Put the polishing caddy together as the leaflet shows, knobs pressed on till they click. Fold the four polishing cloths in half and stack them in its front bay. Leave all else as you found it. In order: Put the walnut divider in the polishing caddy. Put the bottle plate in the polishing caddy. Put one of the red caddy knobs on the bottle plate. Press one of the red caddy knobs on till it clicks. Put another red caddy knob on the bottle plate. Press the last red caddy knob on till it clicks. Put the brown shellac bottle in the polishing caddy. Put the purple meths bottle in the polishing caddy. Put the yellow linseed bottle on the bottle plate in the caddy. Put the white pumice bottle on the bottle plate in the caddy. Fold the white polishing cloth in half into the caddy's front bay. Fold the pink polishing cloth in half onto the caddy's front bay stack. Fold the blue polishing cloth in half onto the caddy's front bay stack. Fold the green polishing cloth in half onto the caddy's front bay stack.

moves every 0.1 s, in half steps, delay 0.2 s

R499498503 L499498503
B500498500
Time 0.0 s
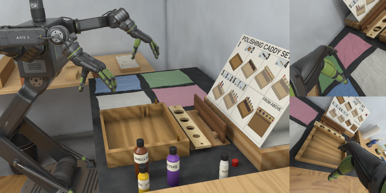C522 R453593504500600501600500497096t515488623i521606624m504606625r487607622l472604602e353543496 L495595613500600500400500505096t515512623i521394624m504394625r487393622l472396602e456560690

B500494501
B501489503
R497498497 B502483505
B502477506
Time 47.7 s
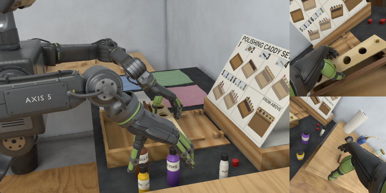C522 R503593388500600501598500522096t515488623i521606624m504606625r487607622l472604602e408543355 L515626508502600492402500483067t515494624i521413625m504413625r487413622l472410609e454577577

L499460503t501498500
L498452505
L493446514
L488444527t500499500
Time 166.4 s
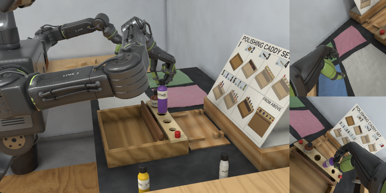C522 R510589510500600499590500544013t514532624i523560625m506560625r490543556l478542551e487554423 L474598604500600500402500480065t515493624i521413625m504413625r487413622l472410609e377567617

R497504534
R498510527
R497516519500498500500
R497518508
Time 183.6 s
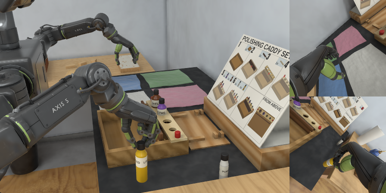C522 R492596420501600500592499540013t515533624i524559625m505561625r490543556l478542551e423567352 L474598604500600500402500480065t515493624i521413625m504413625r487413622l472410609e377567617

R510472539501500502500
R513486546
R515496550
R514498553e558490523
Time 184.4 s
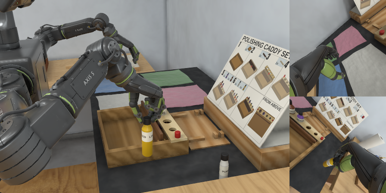C522 R497590439500600500592500540013t515533624i524559625m505561625r490543556l478542551e447563361 L474598604500600500402500480065t515493624i521413625m504413625r487413622l472410609e377567617

R513498551t501512497i498493498m501494498
R513498551t501514496i498492497m500493497
R513498551t502517495i498491497m499492497
R511498552t502519493i499490496m499491496
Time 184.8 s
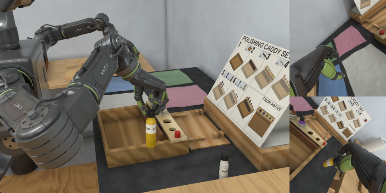C522 R500590450500600500592500539014t515532624i523560625m506562625r490543556l478542551e458562369 L474598604500600500402500480065t515493624i521413625m504413625r487413622l472410609e377567617

R512498549m500491496
R512498549501502497500e538484543
R512498549t502518494e536486543
R510496550
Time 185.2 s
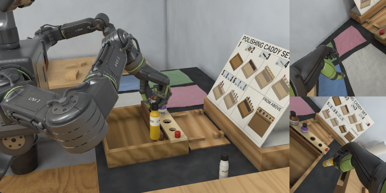C522 R503590462500600500592500538013t515532624i524559625m506561625r490543556l478542551e468560378 L474598604500600500402500480065t515493624i521413625m504413625r487413622l472410609e377567617

R510498550
R512498549500500500500
R512498549
R512498549
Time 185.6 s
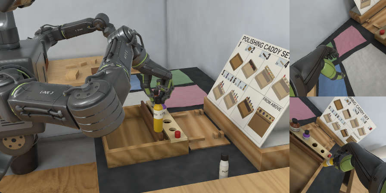C522 R506590473500600500593500538013t515532624i524559625m506561625r490543556l478542551e475558388 L474598604500600500402500480065t515493624i521413625m504413625r487413622l472410609e377567617

R512498549
R512498549502502499500
R512498549
R512498547e517486549
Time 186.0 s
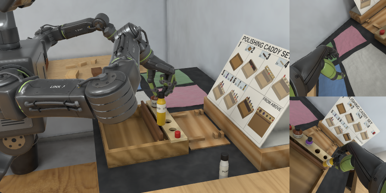C522 R509590484500600500593500537013t515532624i524559625m506561625r490543556l478542551e481557399 L474598604500600500402500480065t515493624i521413625m504413625r487413622l472410609e377567617

R511498545500500500500e515490546
R510496544e514494548
R508498540
R509498535
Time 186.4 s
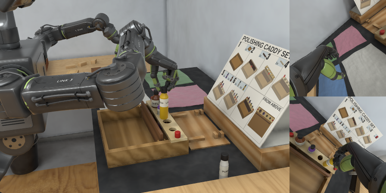C522 R512590495500600500593500537013t515532624i524559625m506561625r490543556l478542551e484555409 L474598604500600500402500480065t515493624i521413625m504413625r487413622l472410609e377567617

R508504529
R506510524
R502516514500502500500
R501520506
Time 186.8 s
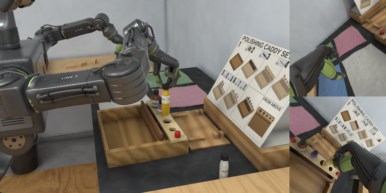C522 R514592502500600500593500537013t515532624i524559625m506561625r490543556l478542551e486556416 L474598604500600500402500480065t515493624i521413625m504413625r487413622l472410609e377567617

R500518500
R499514498t502515495i498492497m500492496
R497512499t502512496i498494498m500493497
R499510498
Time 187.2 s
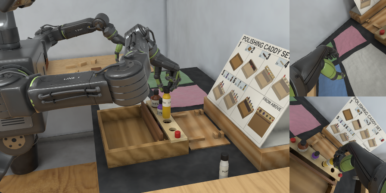C522 R514596503500600500593500536013t515532624i524559625m506561625r490543556l478542551e487558417 L474598604500600500402500480065t515493624i521413625m504413625r487413622l472410609e377567617

Rt501513496m500494497
R498500496
hold
hold
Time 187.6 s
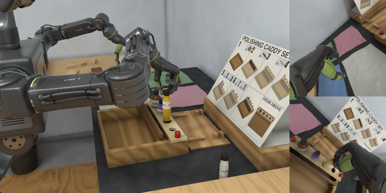C522 R514598503500600500593500536014t516532624i524559625m507561624r490543556l478542551e487559417 L474598604500600499402500480065t515493624i521413625m504413625r487413622l472410609e377567617

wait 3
R499498498
hold
R499500498
R499502498
R499504498
R497504499
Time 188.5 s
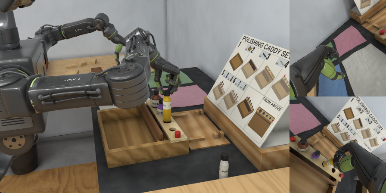C522 R514598503500600500593500536014t515532624i524559625m507561624r490543556l478542551e487559417 L474598604500600500402500480065t515493624i521413625m504413625r487413622l472410609e377567617

R497504499
R497504499
R498504496
R498504496
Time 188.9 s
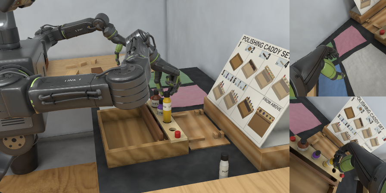C522 R514599504500600500593500536014t515532624i524559625m507561624r490543556l478542551e487560417 L474598604500600500402500480065t515493624i521413625m504413625r487413622l472410609e377567617

R498504496
R499506498
R499508498
R499508498
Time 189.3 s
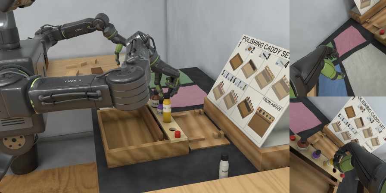C522 R514601503500600500593500536014t515532624i524559625m507561624r490543556l478542551e487561417 L474598604500600500402500480065t515493624i521413625m504413625r487413622l472410609e377567617

R497508499
R498510496
R498510496
R498510496
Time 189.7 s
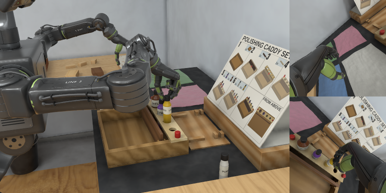C522 R514603504500600500593500537014t515532624i524559625m507561624r490543556l478542551e487562417 L474598604500600499402500480065t515493624i521413625m504413625r487413622l472410609e377567617

R499510498
R499510498
R499508498
R497508497
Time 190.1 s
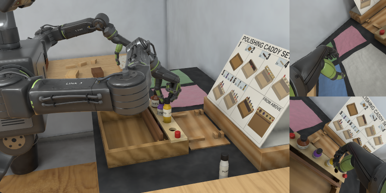C522 R514606503500600500593500536014t515532624i524559625m507561624r490543556l478542551e487564417 L474598604500600500402500480065t515493624i521413625m504413625r487413622l472410609e377567617

R498508496e500500500
R498510496e500500500
R499508498
R499510498
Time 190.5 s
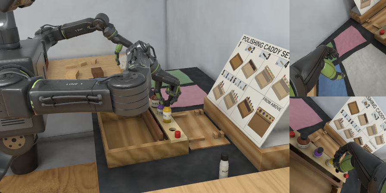C522 R514608503500600500593500537014t515532624i524559625m507561624r490543556l478542551e487564416 L474598604500600500402500480065t515493624i521413625m504413625r487413622l472410609e377567617

R499510498
R498510496
R497508497
R499508498
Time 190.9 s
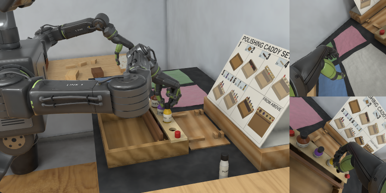C522 R514611503500600500593500537014t515532624i524559625m507561624r490543556l478542551e487566416 L474598604500600499402500480065t515493624i521413625m504413625r487413622l472410609e377567617

R499508498
R499506498
R498504496
R498504496
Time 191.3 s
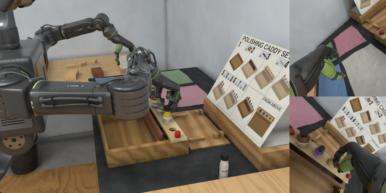C522 R514613503500600500593500537014t515532624i524559625m507561624r490543556l478542551e487567416 L474598604500600500402500480065t515493624i521413625m504413625r487413622l472410609e377567617

R497504499
R497502499
R499502498
R498502496
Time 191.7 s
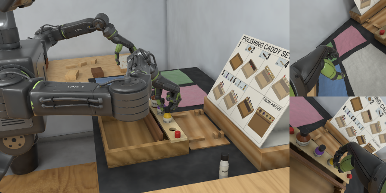C522 R514614504500600500593500537014t515532624i524559625m507561624r490543556l478542551e487568416 L474598604500600500402500480065t515493624i521413625m504413625r487413622l472410609e377567617

R498502496
hold
R499498498t501514496
Rt501515496i498493498m499493498
hold
